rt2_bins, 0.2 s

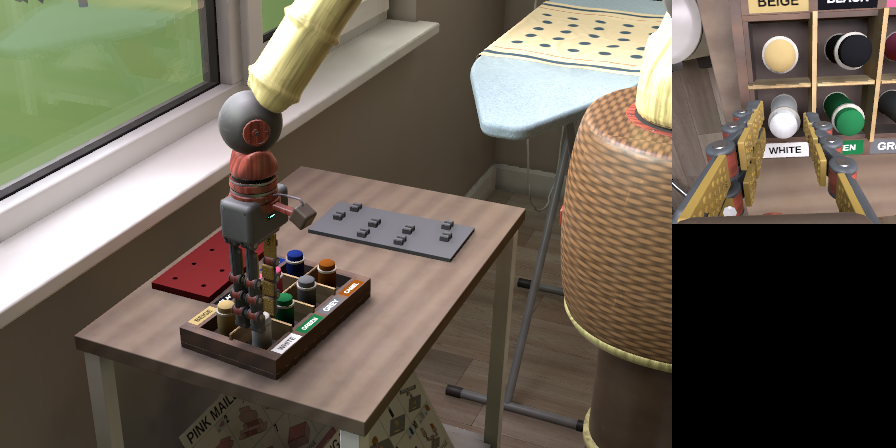R 527 433 820, 0 0 -100, -10 -99 0, 37. Camera -85 1468 1541, 39 -81 -44, -90 -43 -1

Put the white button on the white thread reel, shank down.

0 128 128 144 127 129 128 106
